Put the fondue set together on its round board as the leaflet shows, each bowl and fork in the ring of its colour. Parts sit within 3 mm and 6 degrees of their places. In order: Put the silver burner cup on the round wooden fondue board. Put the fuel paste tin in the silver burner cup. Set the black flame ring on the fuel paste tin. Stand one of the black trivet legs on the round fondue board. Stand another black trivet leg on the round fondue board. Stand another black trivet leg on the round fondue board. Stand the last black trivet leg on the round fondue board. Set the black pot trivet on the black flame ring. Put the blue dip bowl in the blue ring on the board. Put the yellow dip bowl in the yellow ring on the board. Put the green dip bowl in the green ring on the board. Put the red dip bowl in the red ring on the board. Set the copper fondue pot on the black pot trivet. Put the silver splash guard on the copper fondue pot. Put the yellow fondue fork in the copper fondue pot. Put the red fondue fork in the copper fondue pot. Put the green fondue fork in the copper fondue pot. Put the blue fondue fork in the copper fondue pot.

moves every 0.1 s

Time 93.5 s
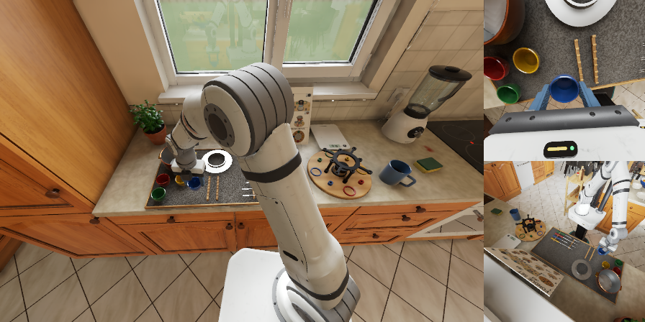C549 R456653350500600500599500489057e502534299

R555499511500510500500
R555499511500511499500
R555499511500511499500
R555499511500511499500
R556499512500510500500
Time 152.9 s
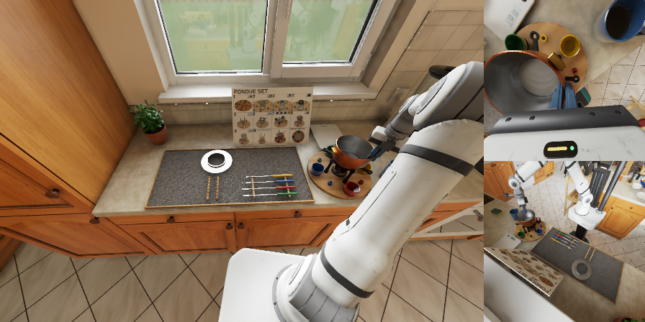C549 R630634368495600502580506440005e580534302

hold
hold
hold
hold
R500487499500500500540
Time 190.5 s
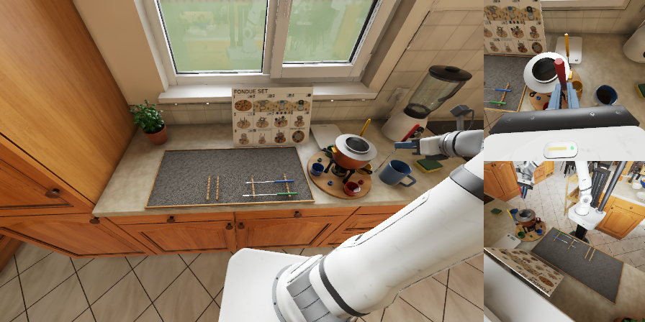C549 R636607360484569571598501521010e575523277

hold
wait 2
R497503505
R496506509501500500500
R496509509
R498508505
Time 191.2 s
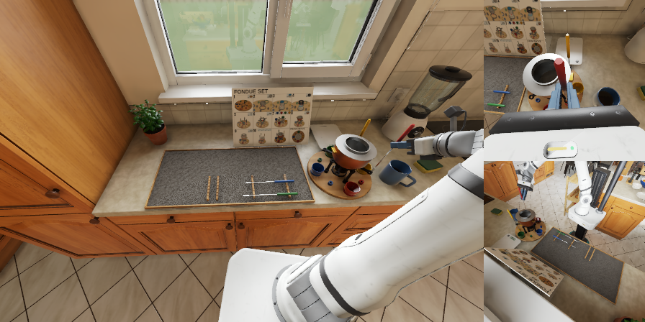C549 R635610363484568571598501521010e576523278

R499507501
R500505500
R500503500
hold
hold
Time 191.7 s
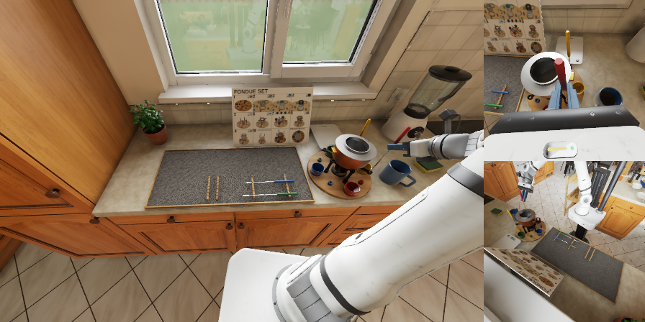C549 R634612363484568571598501521010e577524279

hold
R500511500
R500522500
R500530500
R500530500500500501500
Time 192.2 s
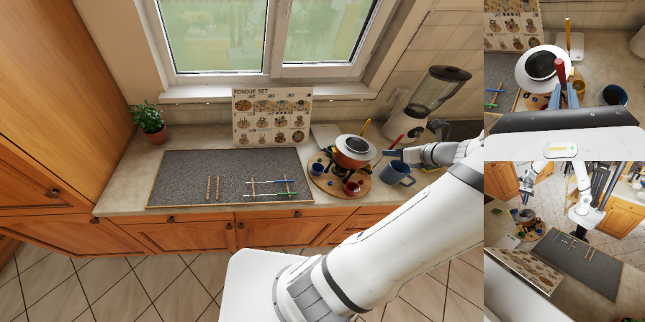C549 R634621363484568571598501521010e580526281

R500526499
R500519500
R500514500
R499511500
R500509500
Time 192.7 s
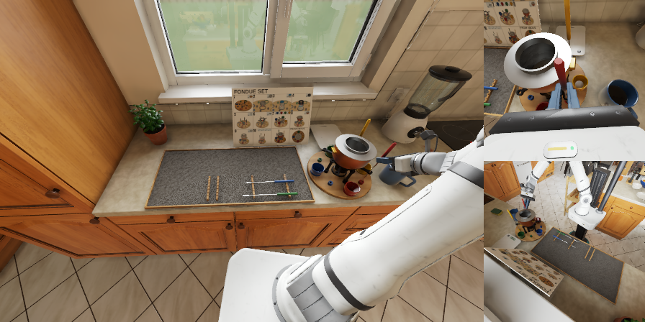C549 R634630363484568571598502521010e585529284

R500507500
R499504500
hold
hold
R500501500
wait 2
R500501500500500500507
hold
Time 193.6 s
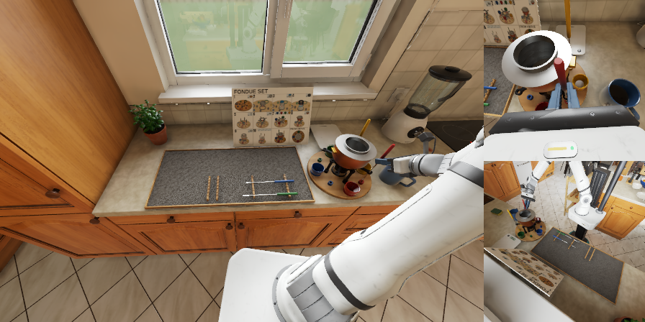C549 R634631363484568572598501521010e586529285

hold
hold
hold
hold
hold
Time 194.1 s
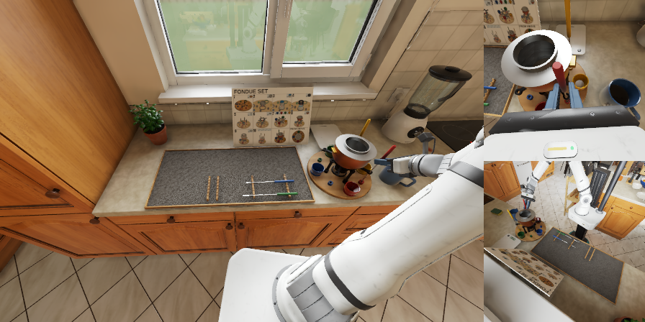C549 R634631363484568572598501521017e586529285

hold
R502491491
R503483481
R500479473498502502500
R494482473495505504500
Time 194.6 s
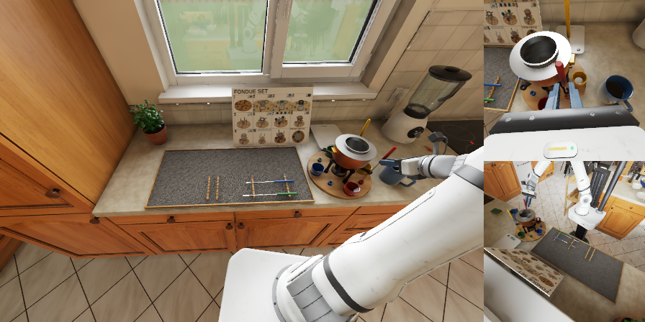C549 R635626357484568571598503520017e582526280

R484494480491508506500
R475506487489510508500
R471512492488511510500
R471512492487512510500
R471512492487512510500
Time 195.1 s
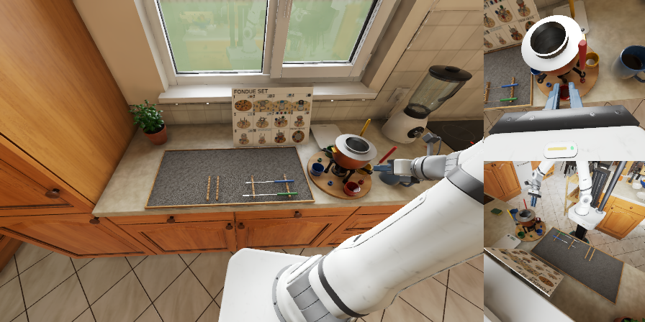C549 R623628349485579560598519500017e572522276

R470512491487512510500
R470511491487512510500
R470511491487512509500
R469511492488511509500
R470512492488511510500
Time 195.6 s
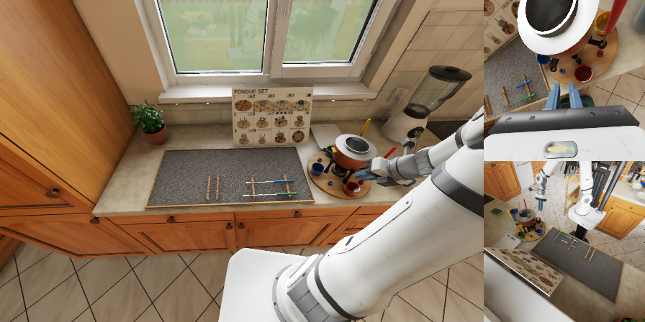C549 R607634345482588544591532473017e565520276

R470512491488512510500
R469511492487512510500
R468510493487512510500
R469510495488512510500
R469511497488512510500
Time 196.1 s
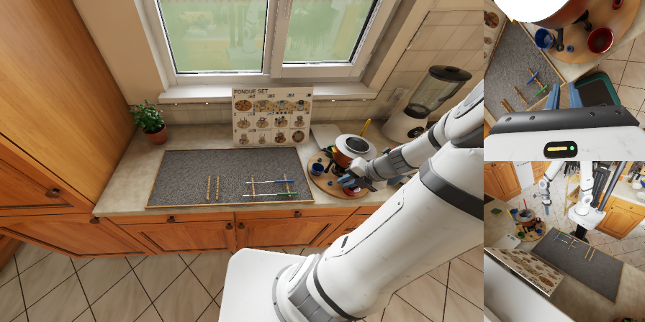C549 R591640341474592528576537447017e561519277

R469510498488512510500
R469510501487512510500
R469510502487512510500
R468510503488512510500
R468510504488512510500
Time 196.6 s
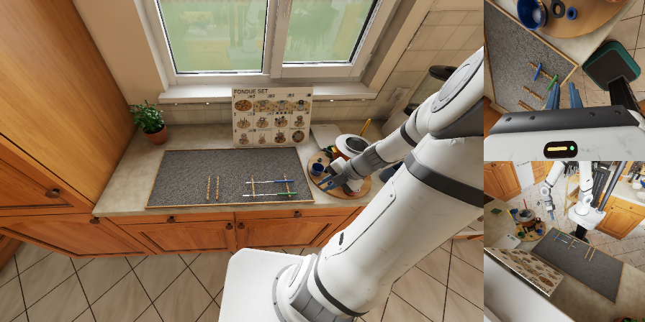C549 R575645341463592514555534424017e561521284

R468510504488512510500
R468509505488511510500
R468509504488511510500
R468509505488512510500
R469509505488512510500
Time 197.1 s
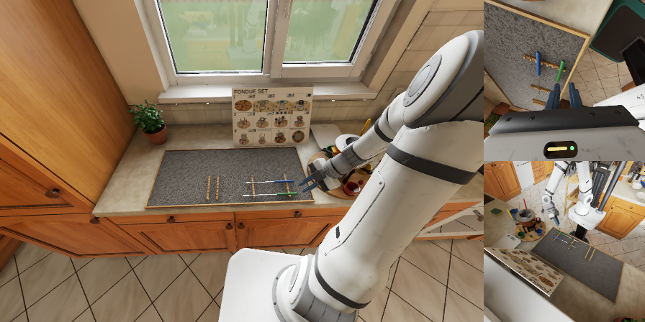C549 R558650343449586503532522408017e562524294

R469509505488512510500
R468509505488512510500
R469509505488512510500
R472508505489511509500
R476509504491509508500
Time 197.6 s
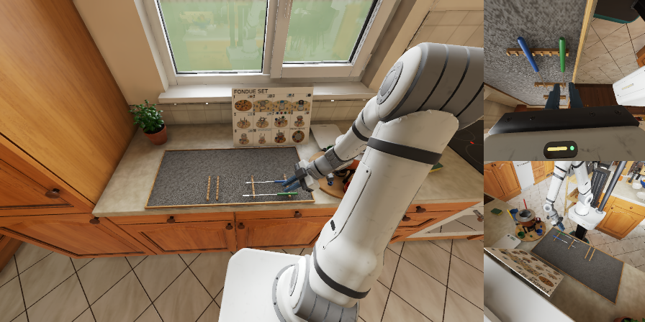C549 R542655346435576497509504400017e562530305

R486511502495506505500
R495513500
R500509500
R500503500
hold
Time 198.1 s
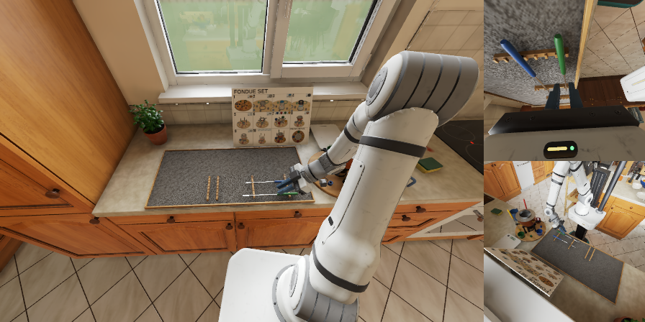C549 R538659346432573497504500400017e564533310

hold
hold
R499507500500500500508
R499514499
R499517499499499501500
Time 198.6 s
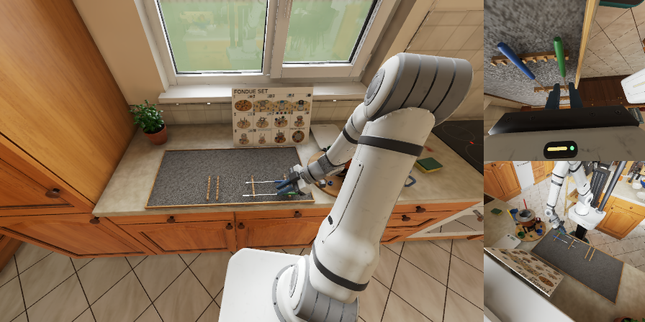C549 R538662346431573497504500400017e564535313

R500515500
R500513500500500500500
R500510500
R500506499
R500502500
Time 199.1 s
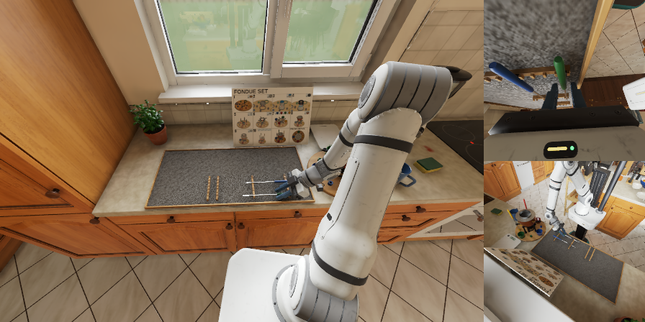C549 R538668346431572497504499400025e566539318

hold
hold
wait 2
R500500500500500500484
hold
hold
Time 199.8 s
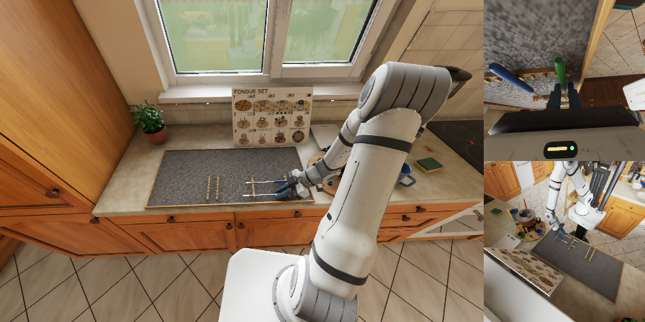C549 R538668346431572497504499400010e566539318

hold
hold
hold
R500500499500500500497
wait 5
R500490500
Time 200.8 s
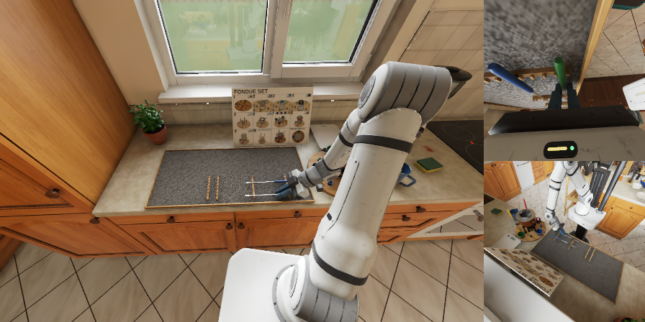C549 R538668346431572497504499400010e566539318

R501479501
R503473502500500498500
R506472505500500495500
R513474512501500489500
R520476518501500484500
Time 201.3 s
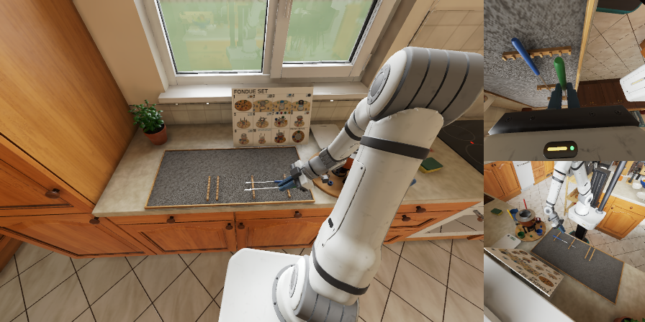C549 R541656349437578497504499400010e561530307

R524477521501500481500
R525478522501500480500
R525477522501500480500
R525477521501500480500
R526476522501500480500
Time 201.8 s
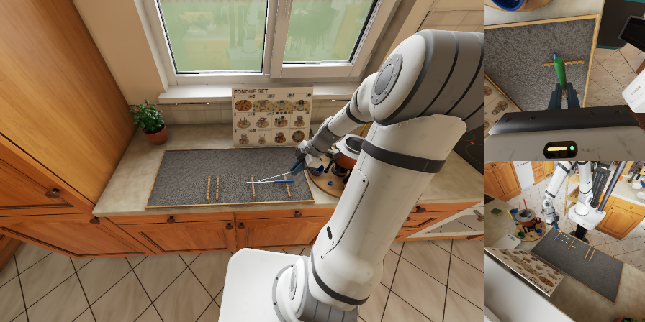C549 R554644360468595498504500400010e554524297

R526476522501500480500
R526476522501500480500
R525476521501500480500
R525476521501500480500
R525475521501500480500
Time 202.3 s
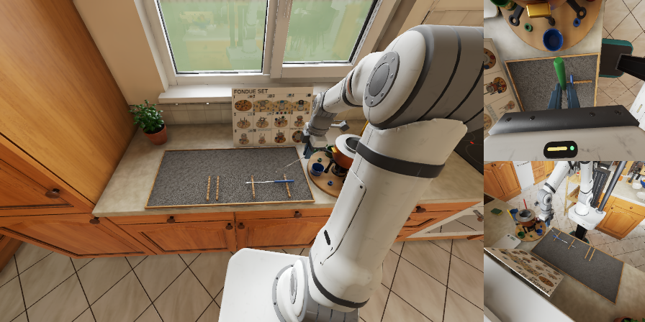C549 R567632371503600500504500400010e550523295

R526475521501500480500
R526474521500500480500
R526474521500500480500
R525474521501500480500
R525474521501500480500
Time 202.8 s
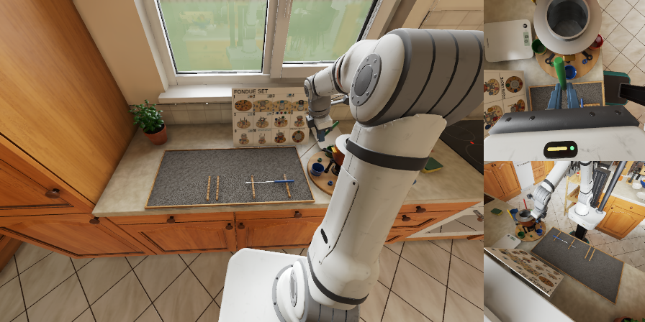C549 R581618382538592501504499400010e548524298

R525473521501500480500
R525473521501499480500
R525474521501499480500
R521481518501500482500
R517491515501500486500
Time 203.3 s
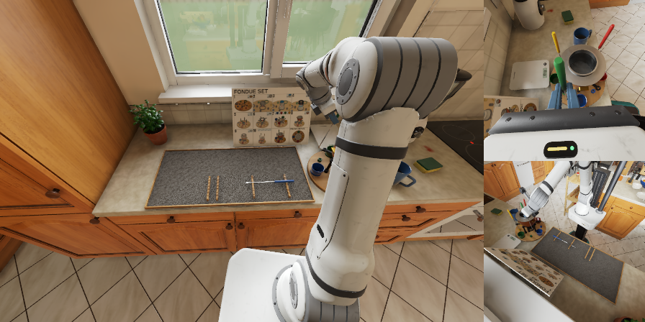C549 R594605393567574503504500400010e547528306

R510503508500500491500
R504510503
R501509500
hold
R500500499
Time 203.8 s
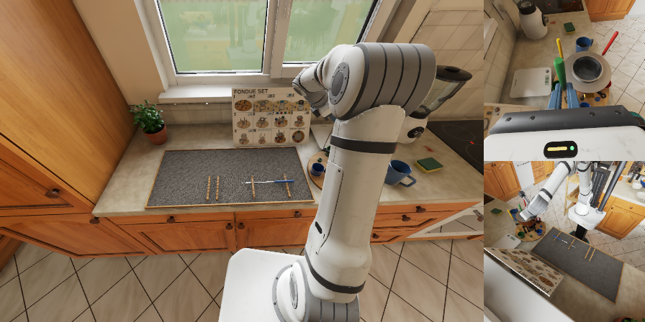C549 R596608395573568503504499400010e547530309

hold
hold
hold
R505502500
R510504500501500500500
R510507500
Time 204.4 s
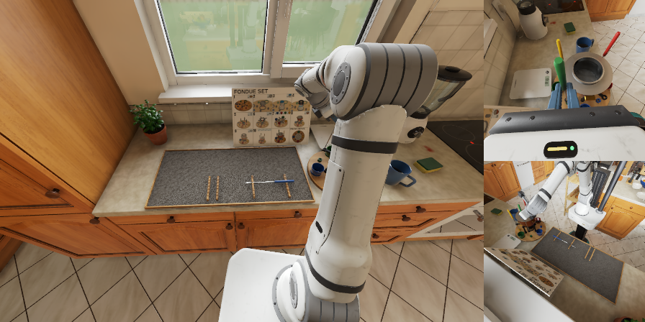C549 R599609395573568503504500400010e547530310

R506507499
R501507500
R500506500500500501500
R500504500
hold
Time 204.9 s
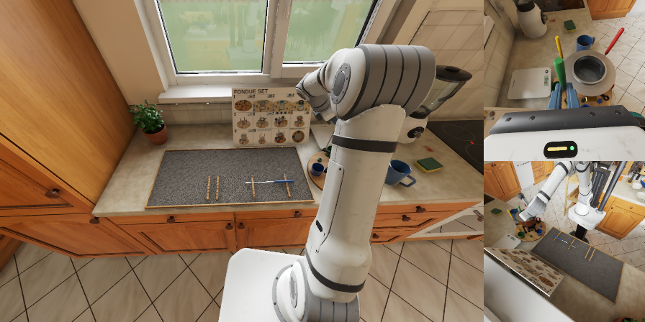C549 R600612395572569503504500400010e548531311

hold
hold
R500510500
R500521500
R500530500500500499500
R500531500
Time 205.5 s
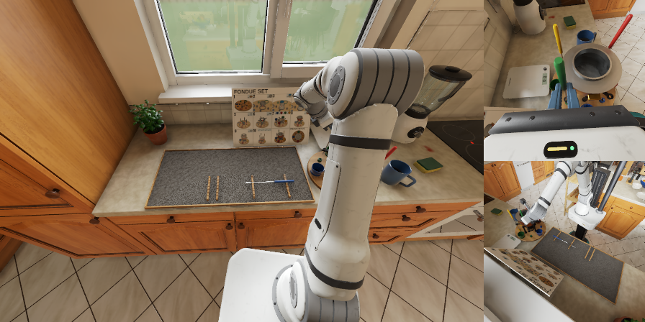C549 R600621395573568503504500400010e549533314

R500526499
R500518499
R500513499
R500510500
R500509500
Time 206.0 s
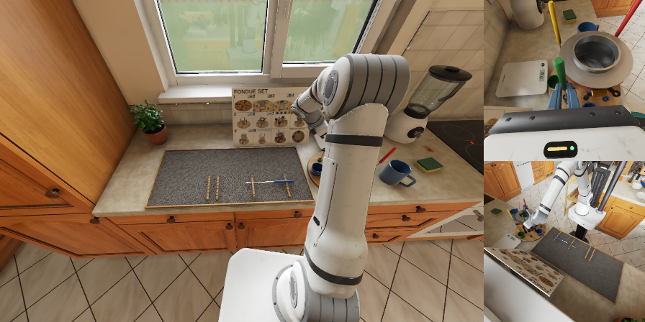C549 R600630395573568503504500400010e549536318

R500508500
hold
hold
hold
R500500500499500500507
hold
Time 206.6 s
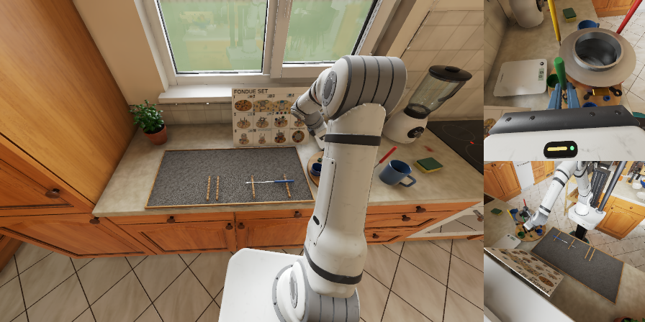C549 R600631395573568503504499400010e549536319

R500500500500500500500
hold
hold
hold
hold
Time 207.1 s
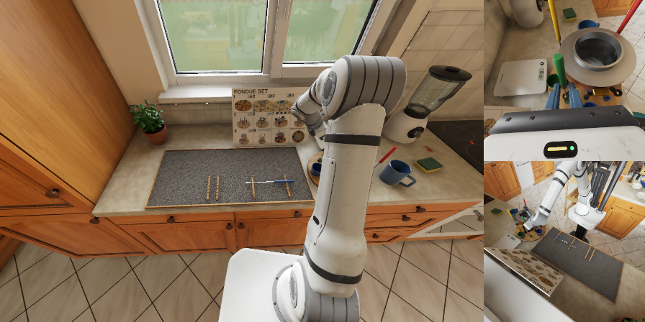C549 R600631395573568503504500400017e549537319

hold
R498498500
R491491499
R482483498
R473480496500500503500
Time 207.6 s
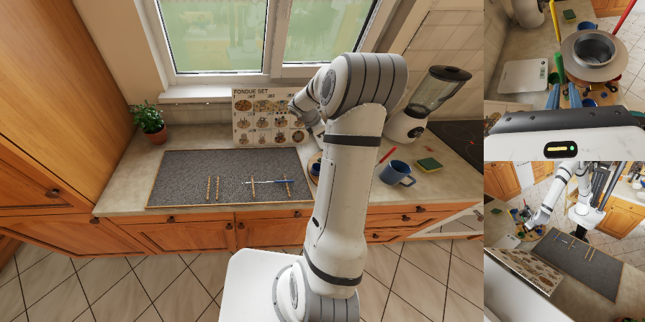C549 R595627395573569503504500400017e547535317

R468484494500500507500
R471496491499500513500
R476509488499500517500
R479517487499500519500
R478517486499500520500
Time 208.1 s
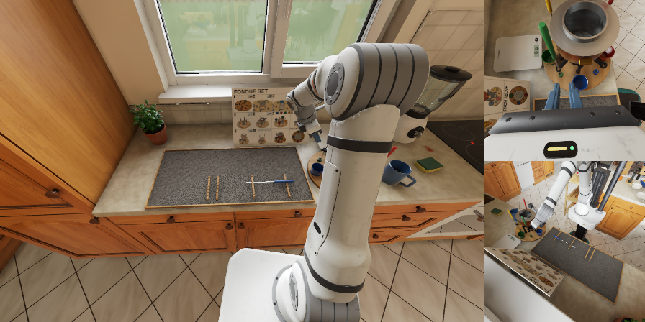C549 R581629389552585502505500400017e545530310

R478517486499500520500
R478516486500500520500
R478516486499500520500
R478515486499500520500
R478515487499500520500
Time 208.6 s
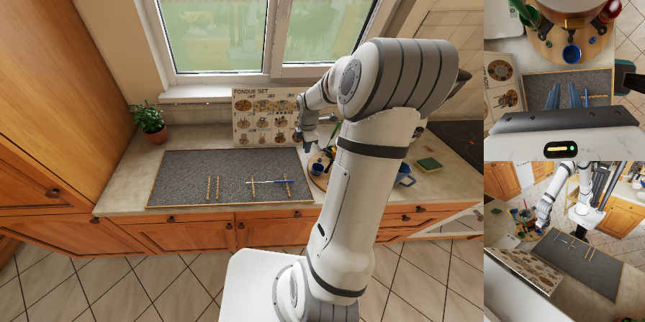C549 R569637382519598501505500400017e548528305

R478515486499500520500
R477515486499500519500
R477514486499500519500
R478514486499500520500
R478514486499501520500
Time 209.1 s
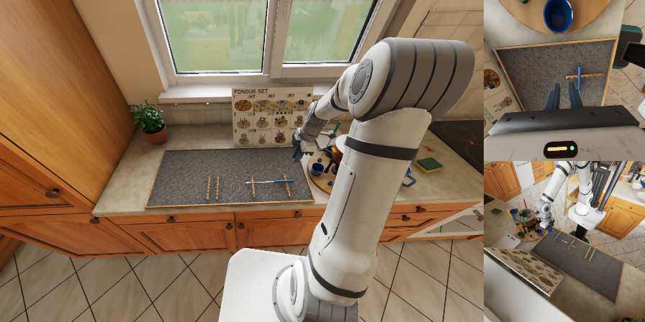C549 R557645375484599499504500400017e552528305

R478513486499501520500
R477513486499500520500
R478512486499500520500
R478512486499500520500
R478512486499500519500
